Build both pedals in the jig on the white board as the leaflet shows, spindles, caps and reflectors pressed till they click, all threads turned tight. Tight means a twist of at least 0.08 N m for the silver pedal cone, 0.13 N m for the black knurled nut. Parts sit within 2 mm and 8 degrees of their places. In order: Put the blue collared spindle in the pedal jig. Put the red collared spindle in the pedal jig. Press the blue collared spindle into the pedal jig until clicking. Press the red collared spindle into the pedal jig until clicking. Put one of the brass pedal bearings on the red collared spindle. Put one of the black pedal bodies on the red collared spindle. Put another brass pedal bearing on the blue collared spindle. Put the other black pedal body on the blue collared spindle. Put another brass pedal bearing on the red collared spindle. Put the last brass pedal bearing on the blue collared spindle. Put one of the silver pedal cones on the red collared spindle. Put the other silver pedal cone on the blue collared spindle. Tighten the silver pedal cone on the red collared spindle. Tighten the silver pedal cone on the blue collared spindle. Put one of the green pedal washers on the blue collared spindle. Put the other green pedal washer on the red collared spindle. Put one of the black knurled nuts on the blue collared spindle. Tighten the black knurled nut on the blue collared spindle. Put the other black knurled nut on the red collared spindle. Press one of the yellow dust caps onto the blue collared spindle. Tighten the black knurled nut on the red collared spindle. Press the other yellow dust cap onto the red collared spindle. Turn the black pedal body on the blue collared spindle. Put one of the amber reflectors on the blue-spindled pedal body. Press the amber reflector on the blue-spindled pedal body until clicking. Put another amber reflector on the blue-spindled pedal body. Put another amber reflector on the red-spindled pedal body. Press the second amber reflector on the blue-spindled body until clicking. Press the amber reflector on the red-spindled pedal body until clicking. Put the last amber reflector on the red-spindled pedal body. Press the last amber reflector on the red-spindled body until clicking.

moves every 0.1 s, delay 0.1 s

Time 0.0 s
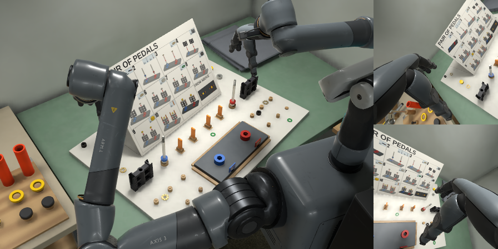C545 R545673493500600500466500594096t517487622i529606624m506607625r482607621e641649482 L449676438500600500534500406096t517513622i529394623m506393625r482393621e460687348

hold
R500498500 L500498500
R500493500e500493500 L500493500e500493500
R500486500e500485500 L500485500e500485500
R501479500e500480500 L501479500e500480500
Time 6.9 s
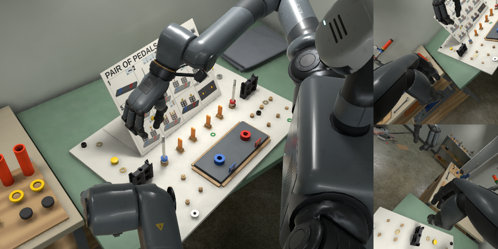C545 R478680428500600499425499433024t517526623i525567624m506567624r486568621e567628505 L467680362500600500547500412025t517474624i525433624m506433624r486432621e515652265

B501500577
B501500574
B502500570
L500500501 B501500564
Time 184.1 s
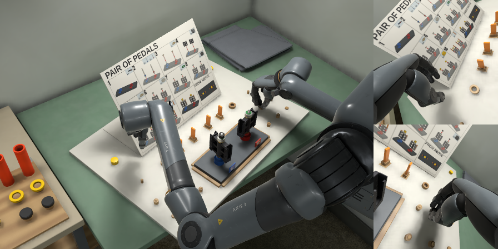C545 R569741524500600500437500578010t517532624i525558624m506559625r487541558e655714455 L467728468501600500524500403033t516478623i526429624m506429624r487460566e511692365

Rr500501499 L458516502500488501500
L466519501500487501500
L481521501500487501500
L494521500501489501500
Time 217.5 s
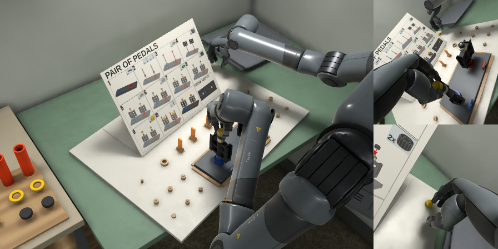C545 R536741582500600499434501575033t517522623i526572625m506572624r487540566e616689502 L530715464500600502523502403016t516471623i525438625m506438624r486457556e528705358

L501506499499500500500
hold
hold
hold
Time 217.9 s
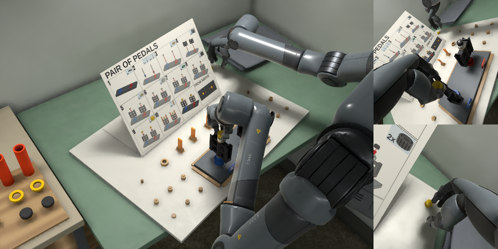C545 R536741582500600499434501575033t517522623i526572625m506572624r487540566e616689502 L531717464500600501523501403016t517470623i525437625m506437624r486457556e528705358

Lt501489497i500507498m500505498r500500501
Lt502480493i499512496m500509496r500501502
L500502500t503471488i499517494m500514494
L500504500t503471488r500501500
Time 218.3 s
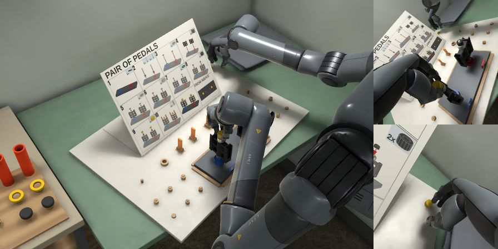C545 R536741582500600499434501575033t517522623i526572625m506572624r487540566e616689502 L531717464500600501523501403015t517469623i525437625m506438624r487458557e528705358

L500505499m500514494r500499499
L500507499
L499510500
L499512499
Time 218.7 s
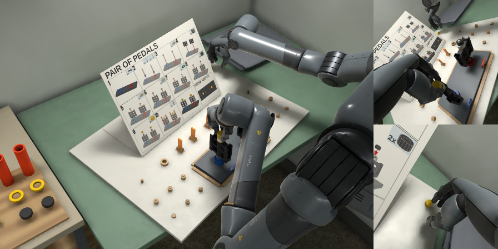C545 R536740582500600499434501575033t517522623i526572625m506572624r487540566e616689502 L531718464500600502523502403014t517469623i525438625m506438624r486457557e529705357

L499513499
L499515499
L499515499
L499513499
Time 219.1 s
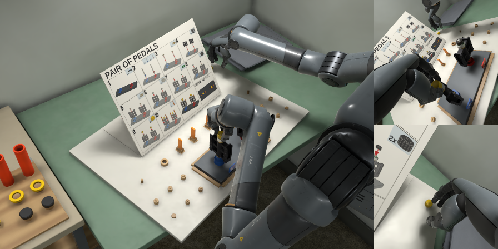C545 R536740582500600499434501575033t517522623i526572625m506572624r487540566e616689502 L531718464499600503523503403014t517469623i525438625m506439623r486457557e529705357

L499509499
L499504499
L499501499
L499499499
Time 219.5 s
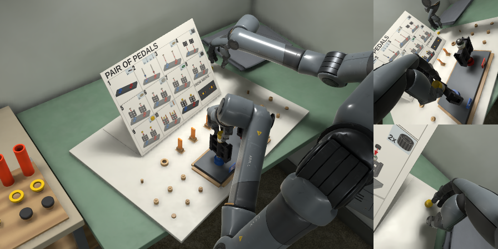C545 R536741582500600499434501575033t517522623i526572625m506572624r487540566e616689502 L531718464500600502523502403014t517469623i525438625m506438624r486457557e529705357

L499499499
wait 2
L499499500t502485495i499509497m500507497
L499498500t500501500i500501500m500501500
Li500499500m500499500
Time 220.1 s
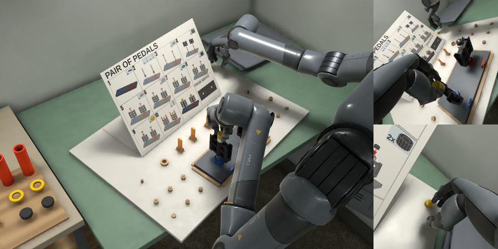C545 R536741582500600499434501575033t517522623i526572625m506572624r487540566e616689502 L531718464500600501523501403015t517470623i525438625m506438624r486457557e529705357

L500497499t500501500i500498500m500498500
L500496499t500501500i500498500m500498500
L500494500t500502500i500498500m500498500
L501488501t500508500i501491499m500491500r500501504
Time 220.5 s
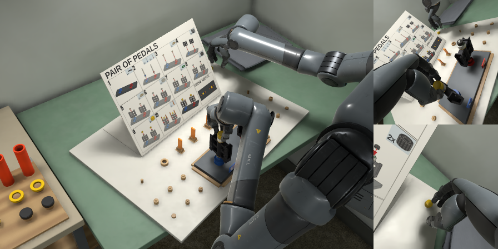C545 R536741582500600499434501575033t517522623i526572625m506572624r487540566e616689502 L531717464500600501523501403020t517472623i525435625m506435624r486457557e528705358

L502483502t500509500i501489499m500490500r500501505
L504483505i501492499r500501505
L504487506i500497500r500501505
L503493504r500501504
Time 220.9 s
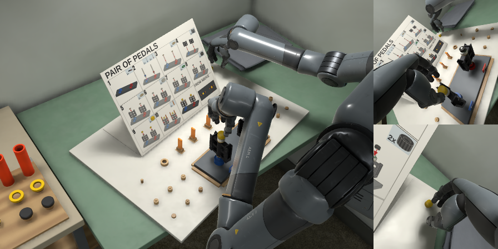C545 R536741582500600499434501575033t517522623i526572625m506572624r487540566e616689502 L532710466500600501523501403039t517481623i526425624m506426624r487458562e527705362

Lr500501504
Lr500501502
hold
B501500500
B509500500
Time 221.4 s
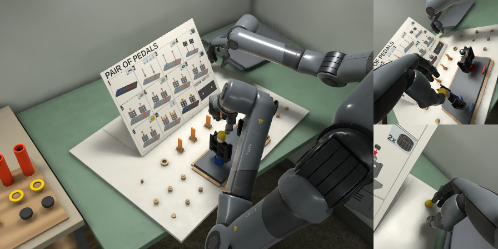C545 R536741582500600499434501575033t517522623i526572625m506572624r487540566e616689502 L532709466500600501523501403040t517481623i526425624m506425624r487460567e526704364

L500500500 B521500500
L498501502500500499500 B528500500
B523500500
hold
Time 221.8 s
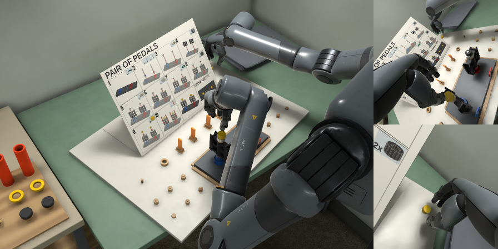C545 R531740587500600499434500575033t517522623i526572625m506572624r487540566e610689507 L527709471500600502523501403040t517481623i526425624m506425624r487460566e521704369

hold
hold
L506497494
hold
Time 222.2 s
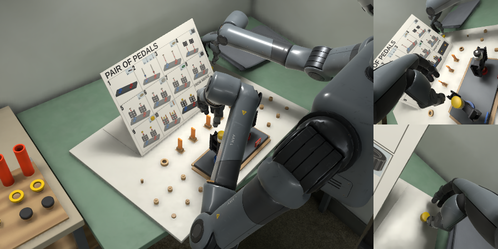C545 R528741589500600499434501575033t517522623i526572625m506572624r487540566e609689509 L525709473501600501523501403040t517481623i526425624m506425624r487460567e519704370

hold
hold
hold
hold
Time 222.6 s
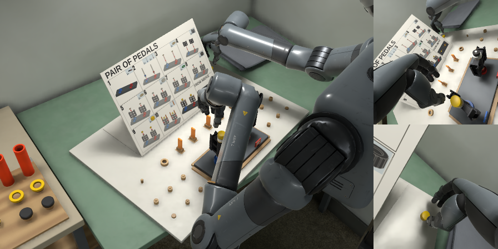C545 R528742589501600499434501575033t517522623i526572625m506572624r487540566e608689509 L524709473501600501523501403040t517481623i526425624m506425624r487460566e519704370

hold
R500509499
R500518497
R501521497
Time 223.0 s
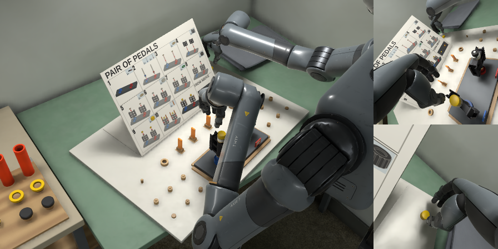C545 R529742588500600499434501575033t517522623i526572625m506572624r487540566e608690508 L525709473501600501523501403040t517481623i526425624m506425624r487460566e519704370

R501519498
R500514499
R500511500
hold
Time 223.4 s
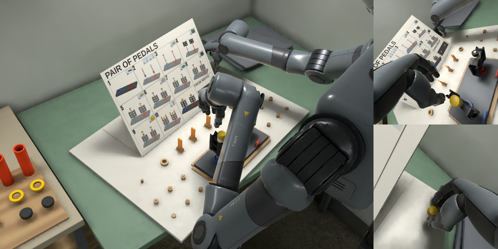C545 R529750587500600499434501575033t517522623i526572625m506572624r487540566e607690507 L525709473501600501523501403040t517481623i526425624m506425624r487460566e519704370

R500502500
hold
hold
hold
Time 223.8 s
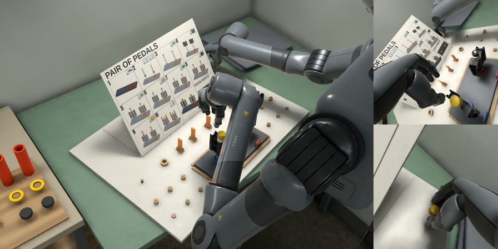C545 R529752588500600499434501575033t517522623i526572625m506572624r487540566e607690507 L525709473501600501523501403040t517481623i526425624m506425624r487460566e519704370

hold
R500501500
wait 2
Rt500502500i500498500m500498500
Rt500504500i500495500m500496500
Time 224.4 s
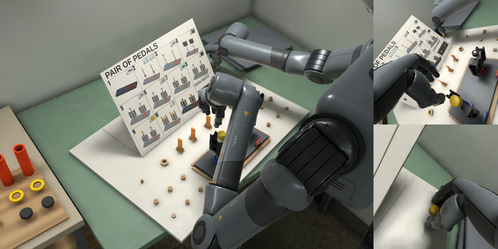C545 R529752587500600499434501575033t517522623i526572625m506572624r487540566e606690507 L525709473501600501523501403040t517481623i526425624m506425624r487460566e519704370

hold
Rt500503500i500495500m500496500
Rt500503500i500495500m500496500
Rt500503500i500495500m500496500
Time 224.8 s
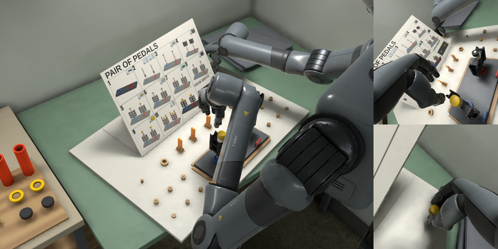C545 R529752587500600499434501575025t517526623i525567625m506567624r487540566e606690507 L525709473501600501523501403040t517481623i526425624m506425624r487460566e519704370

Rt500503501i499494500m500496501
Rt500503500i499494499m500496500
Rt500499500i500495500m500500499
Rt500504499i500498499m500499499
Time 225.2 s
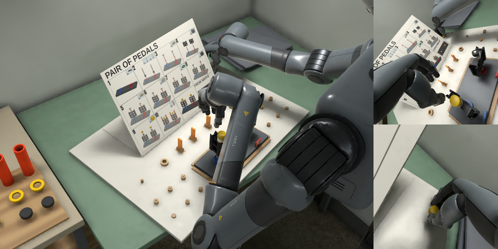C545 R529752587500600499434501575018t517528624i525563625m506563625r487540566e606690507 L525709473501600501523501403040t517481623i526425624m506425624r487460566e519704370

Rt501509498i500497499m500497499r500500497
Rt501509498
R500500500t501506498r500500497
R500496500t500506499r500500497
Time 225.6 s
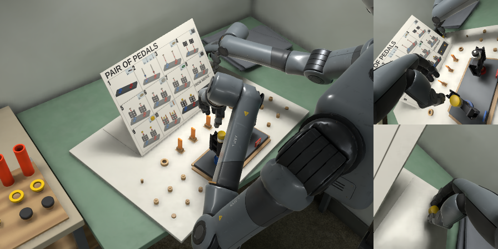C545 R529752587500600499434501575017t517529624i525562625m506563624r487540564e606690507 L525709473501600501523501403040t517481623i526425624m506425624r487460566e519704370

R500492500r500500497
R500487500
R500482500r500501498
R501476500i500496499
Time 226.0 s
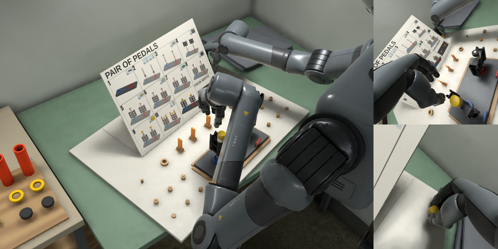C545 R529749587500600499434501575017t517529624i525562625m506563624r487540561e608691507 L525709473501600501523501403040t517481623i526425624m506425624r487460566e519704370

R500474500t501507498
R500483500r500501499
R500493500
Rr500501499
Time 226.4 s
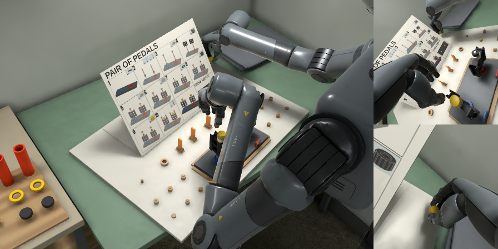C545 R529739587500600499434501575017t517529624i525562625m506563624r487541559e610690508 L525709473501600501523501403040t517481623i526425624m506425624r487460566e519704370

Rm500496499
Rr500500499 B499500500
R500500500 B491500500
Rt501508498r500500499 B479500500
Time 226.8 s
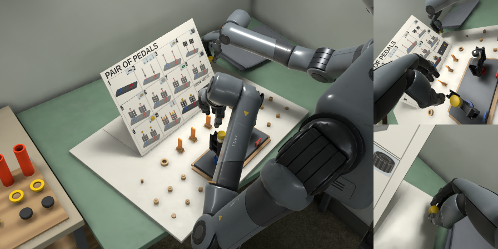C545 R529739587500600499434501575017t517529623i525562625m506562625r487542558e610690508 L525709473501600501523501403040t517481623i526425624m506425624r487460566e519704370

Rm500496498 B471500500
B476500500
hold
R497503503500500500500
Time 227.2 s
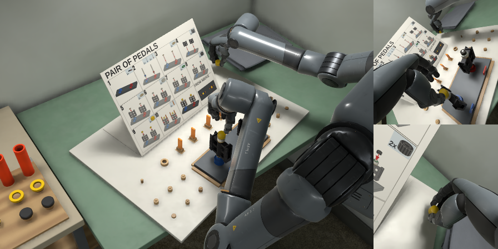C545 R537738580500600499434500575017t517529623i525562625m506562624r487542557e617690502 L533708466500600502523502403040t517481623i526425624m506425624r487460566e526704364

hold
hold
hold
hold
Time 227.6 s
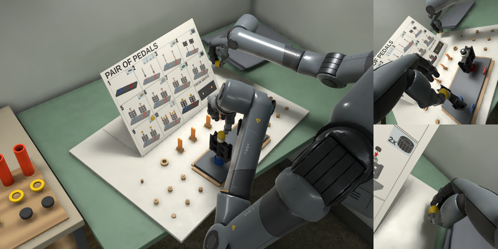C545 R535740582500600499434501575017t517529623i525562625m506562624r487542557e617690502 L531710467501600501523501403040t517481623i526425624m506425624r487460566e526704364

hold
hold
hold
hold
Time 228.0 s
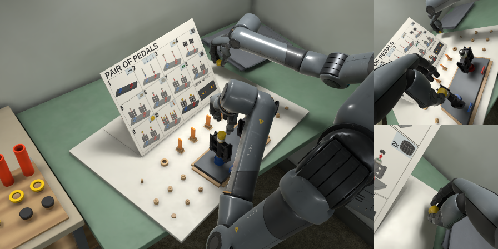C545 R536739581500600499434500575017t517529623i525562625m506562624r487542557e617690501 L532709466501600501523501403040t517481623i526425624m506425624r487460566e527704363

R501482498500493500500 L501500498500507500500
R502466494500487500500 L500502498500514500500
R504464480500485500500 L499503499500517500500
R507472464500486500500 L499504499500517500500
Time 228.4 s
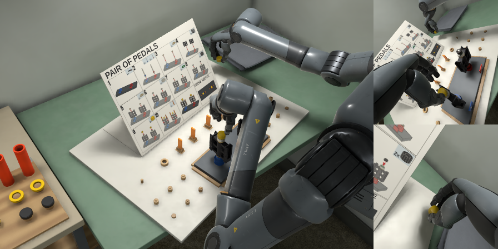C545 R536732580500600500427500568017t517529623i525562625m506562624r487542557e619689503 L532709466501600501513501401040t517481623i526425624m506425624r487460566e525703362

R510481453499488500500 L499503498501517500500
R511486449499490500500 L499503498501517500500
R511489447499492500500 L499503498500517500500
R510491447499492500500 L499503499500517500500
